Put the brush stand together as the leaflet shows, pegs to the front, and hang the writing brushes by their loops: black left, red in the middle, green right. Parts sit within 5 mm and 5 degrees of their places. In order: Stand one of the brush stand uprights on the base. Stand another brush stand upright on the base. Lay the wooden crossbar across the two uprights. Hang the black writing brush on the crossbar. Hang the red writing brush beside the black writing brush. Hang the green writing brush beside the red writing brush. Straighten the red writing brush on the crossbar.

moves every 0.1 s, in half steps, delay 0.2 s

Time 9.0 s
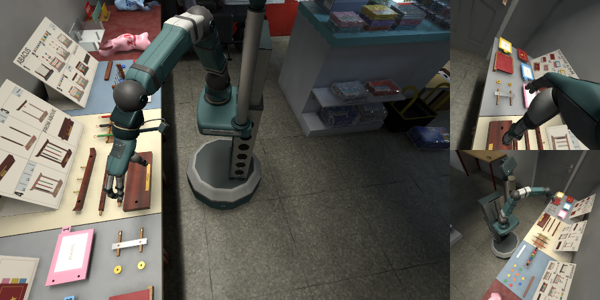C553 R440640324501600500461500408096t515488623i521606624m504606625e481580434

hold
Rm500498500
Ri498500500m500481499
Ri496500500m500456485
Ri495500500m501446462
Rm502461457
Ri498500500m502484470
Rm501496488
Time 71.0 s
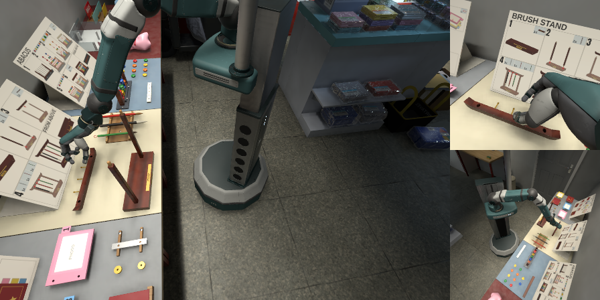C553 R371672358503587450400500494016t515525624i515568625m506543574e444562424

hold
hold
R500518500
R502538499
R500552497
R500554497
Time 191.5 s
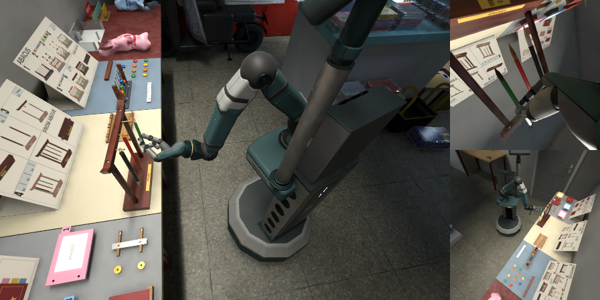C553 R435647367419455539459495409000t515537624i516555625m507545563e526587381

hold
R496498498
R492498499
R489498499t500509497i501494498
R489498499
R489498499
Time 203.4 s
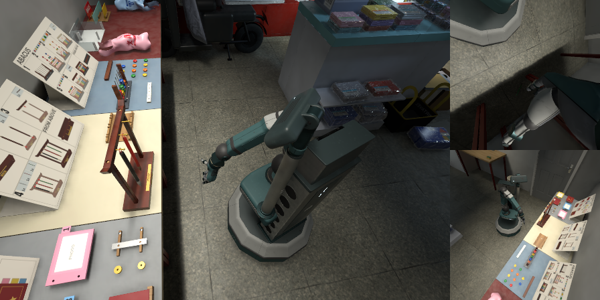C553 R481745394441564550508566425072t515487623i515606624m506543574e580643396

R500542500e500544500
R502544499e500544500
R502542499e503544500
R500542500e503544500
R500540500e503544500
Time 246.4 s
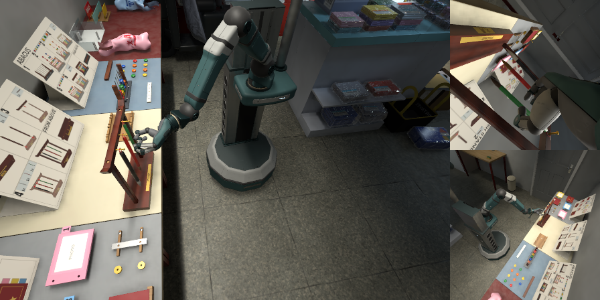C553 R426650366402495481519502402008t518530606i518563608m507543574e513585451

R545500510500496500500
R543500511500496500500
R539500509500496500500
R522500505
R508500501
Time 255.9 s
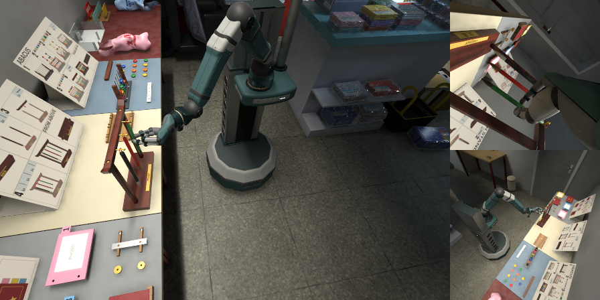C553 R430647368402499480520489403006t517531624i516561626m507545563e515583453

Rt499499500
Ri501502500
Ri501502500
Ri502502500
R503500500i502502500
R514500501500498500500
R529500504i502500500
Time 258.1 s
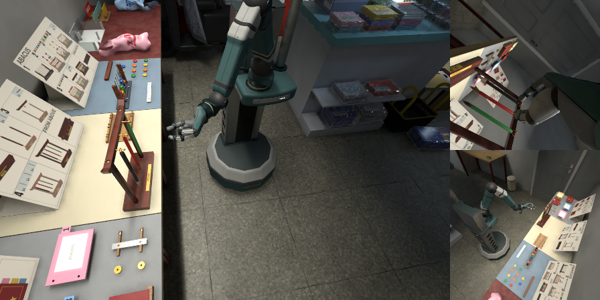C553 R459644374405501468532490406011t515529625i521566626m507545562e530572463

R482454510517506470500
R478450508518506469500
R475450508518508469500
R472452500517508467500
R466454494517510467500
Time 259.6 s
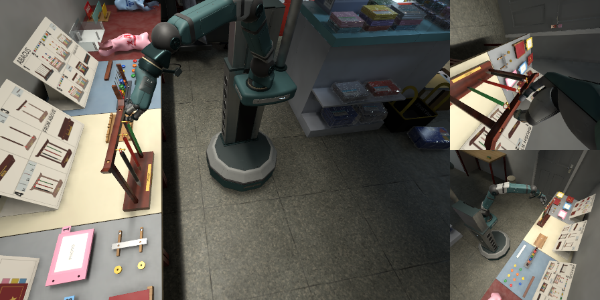C553 R430614365432573505509515401011t515529625i521565626m507545562e518580456

R471518490
R482522497500502500500
R491518502
R496512501
hold
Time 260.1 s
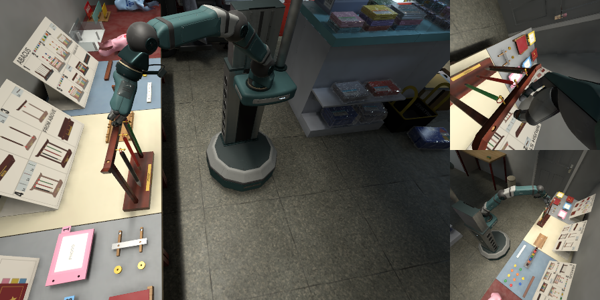C553 R423618363437577510506518402011t515529625i521565626m507545562e510588449

hold
hold
hold
hold
R502492499
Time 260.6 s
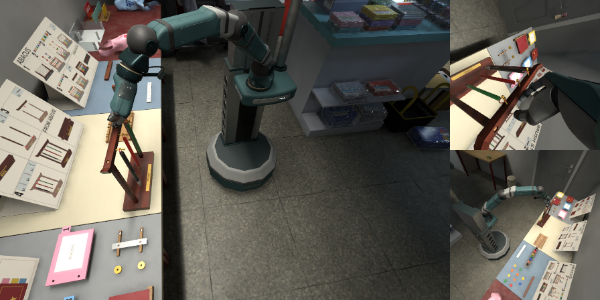C553 R422619363436576510506517402011t515529625i521565626m507545562e510588449

R503482500
R510470502
R521460503500498500500
R541464505500496500500
R559472505500494500500
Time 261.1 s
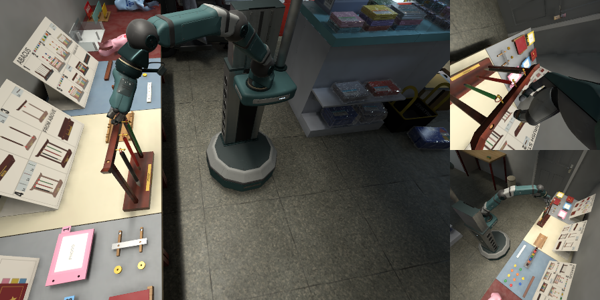C553 R424613363436577509506517402011t515529625i521565626m507545562e511587450

R573484510500492500500
R579490510500490500500
R580496512502490499500
R577496511502492499500
R564498512502494499500
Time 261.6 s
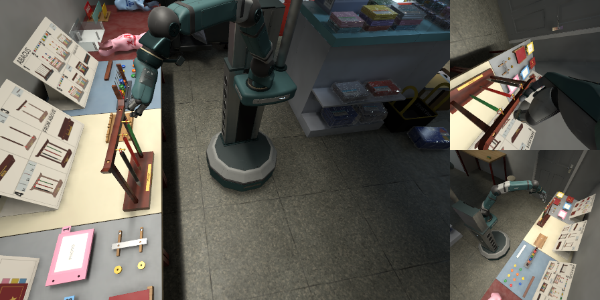C553 R442609365435576505513517402011t515529625i521565626m507545562e523576459

R547498510500494500500
R527500504
hold
hold
R500500500
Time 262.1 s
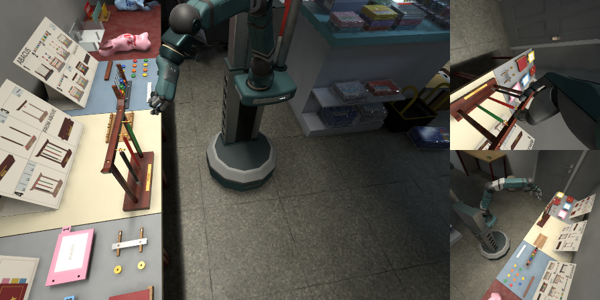C553 R452609367435576502517517403011t515529625i521565626m507545562e530572464

R500500500i496500500m500499512
R499512498497498505500i494500499
R496526495492496512500i495499499
R495540494485492520500
R495548491482490525500
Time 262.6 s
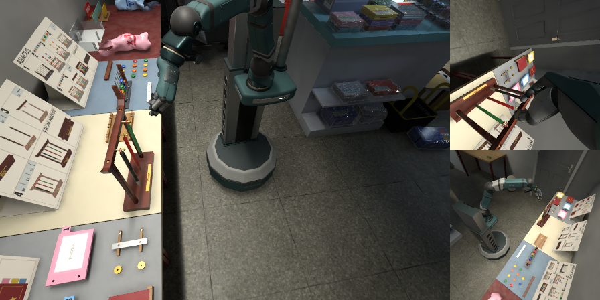C553 R452611367433574499518516403010t515529625i516565625m507543574e531571466

R494556489482490528500
R494556489482490528500
R492556491483492530500
R492556491482492531500
R493556488482494531500
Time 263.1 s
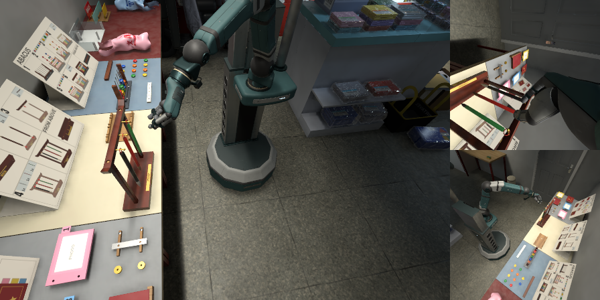C553 R449624364418554483523506403010t515529625i515565625m507544574e534570469

R493558488483494530500
R491558489483496530500
R491558489482496531500
R490556488483496533500
R488556486483498533500
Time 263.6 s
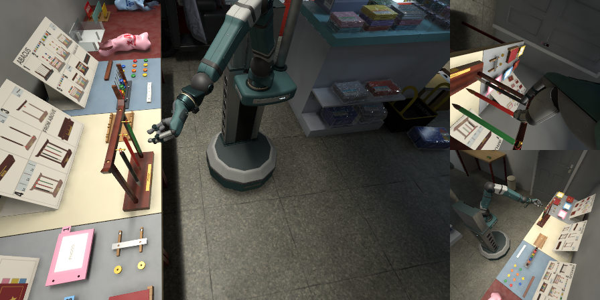C553 R446638360408527473528497404010t515529625i515565625m507544574e529573463

R484556484483500530500
R477552485485500528500
R464534485490504519500
R453514484495504509500
R454502486498504504500
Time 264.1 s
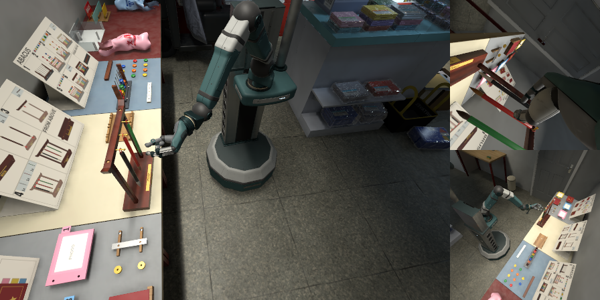C553 R441649357404501471529492405010t515529625i515565625m507544574e519583449

R464502488500504503500
R470500492500504500500
R475500495
R486498496
R496500498
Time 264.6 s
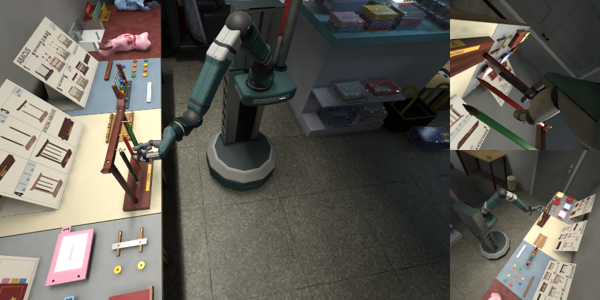C553 R431650354403499474526492404010t515529625i515565625m507544574e514588446

hold
R500500500
Rt500505500i500496500
hold
Rt500505500i500496500
Rt500505500i501496500
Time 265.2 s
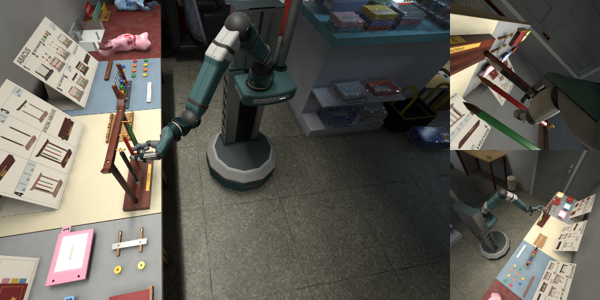C553 R431650354403499474526492404005t515532625i515562625m507544574e514588446

Rt500505500i501496500
Rt500505500i501495500
Rt500503499i500498499
Rt500506497i500494497m500500498
Rt501509496i501491496m500500497
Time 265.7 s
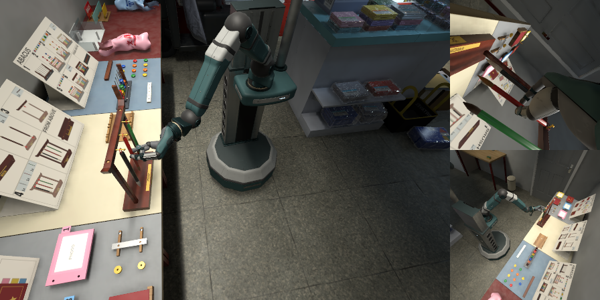C553 R431650354403499474526492404000t515536625i516559626m507544574e514588446

Ri501492497m500500497
R500498500m500500497
Rm500500497
Rm500500497
R500498500
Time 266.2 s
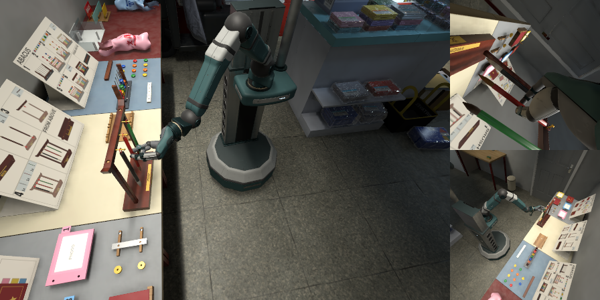C553 R431649354403499474526492404000t516537624i516558625m507544570e514588446

Rm500500497
R500498500
R500498500m500500497
hold
R500498500m500500497
R500498500
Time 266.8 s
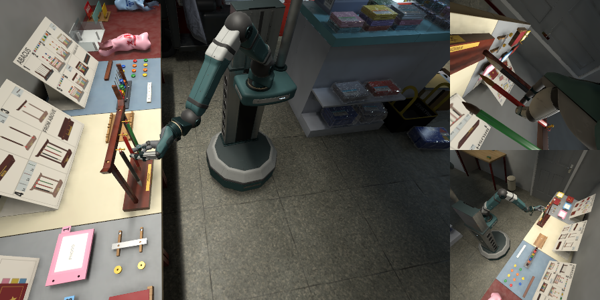C553 R431649354403499474526492404000t516537624i516558625m507544565e514588446

hold
R500498500
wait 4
R501500502503500500500
hold
R501500502503500500500
R498502501503500500500
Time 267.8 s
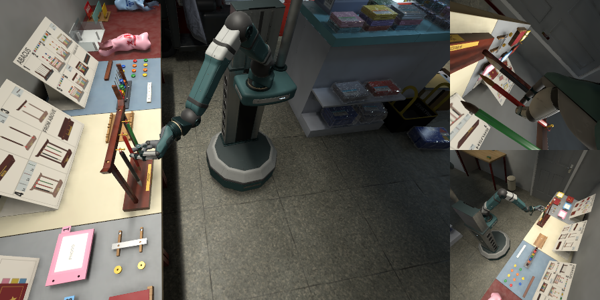C553 R431649354403499474526493404000t516537624i516558625m507544563e514587447

R498504501
hold
hold
hold
Rt500497500i500502500m500501500
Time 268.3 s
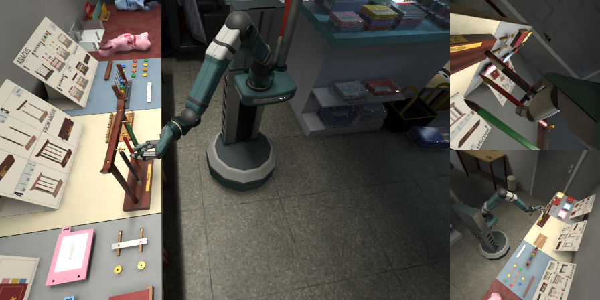C553 R431649354403500474526494403000t516537624i516558625m507544563e514587447

Rt500498499
Ri500502500
Rt501497499i500502500
Rt499494501i499502500
Rt498494501i500503500
Ri501503500
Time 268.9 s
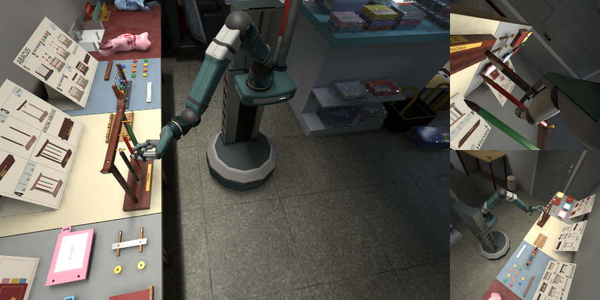C553 R431649354403500474526494403006t516533623i516562625m507545563e514587447

Ri501503500
Rt499499500i501502500
Ri501502500
hold
Ri501500500
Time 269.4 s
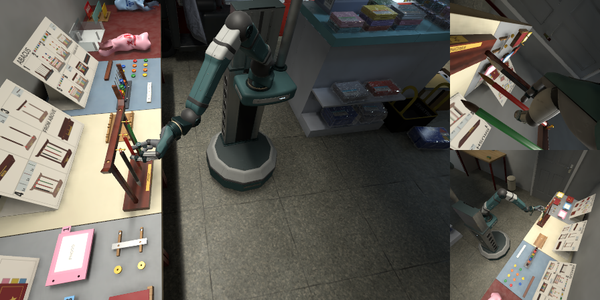C553 R431649354403500474526494403012t514529624i517566625m507545563e514587447

Ri501500500
R502500499i501500500
R504500499i501500500
Ri501500500
hold
Ri501500500
Ri501500501
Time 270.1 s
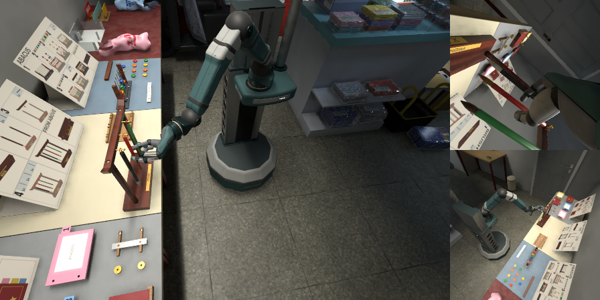C553 R431649354403500474526494404012t514529624i520566625m507545563e514587447

Rt502504501i497500501m499499511
Ri495499500
Rt501504500i496496499
R500498500t500505500i499495500
Rt500505500m500500501
R500498500t500504500i500496500
R500498500t500505500i500494500
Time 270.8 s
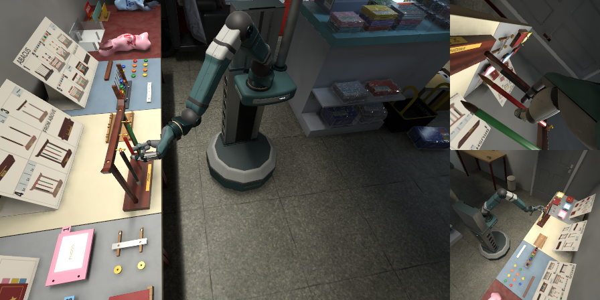C553 R431649354403500474526494404004t515534625i515563626m506544574e514587447

Rt500505500
R500498500t500503499i500497499
R500498500t501506497i501494497m500500498
Rt501509496i502491496m500500497
R500498500m500500497
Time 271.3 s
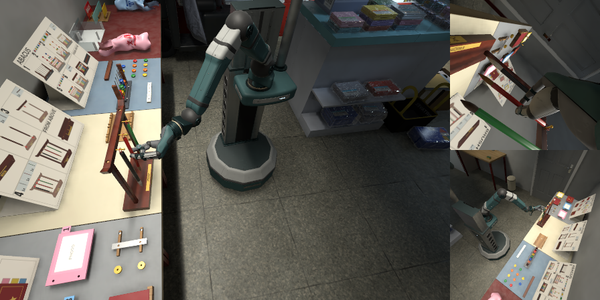C553 R431649354403500474526494404000t515537625i516559626m506544574e515587447

R500498500t501510497m500500497
R500496500t501509497m500500497
Rm500500497
hold
Ri501491497m500500497
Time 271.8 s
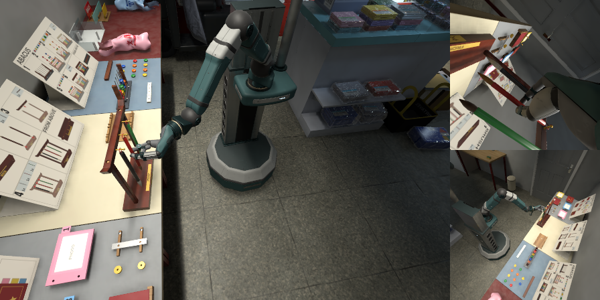C553 R431648354403500474526494404000t515538624i516559625m506544569e515587447

hold
Rm500500497
hold
Rt501507498i501493498m500500497
Rt501506499i501494499m500501498
Rt500505499m500501500
Ri500495499m500500502
